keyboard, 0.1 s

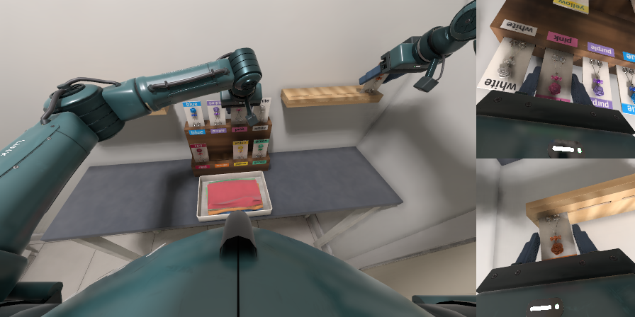R 419 198 506, -7 76 65, -100 -1 -10, 63. L 2 287 482, -5 79 61, -99 1 -10, 55. Base. Head 0 48. Camera 544, 0 74 67, 100 0 0

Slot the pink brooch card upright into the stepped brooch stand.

L> f1 x3
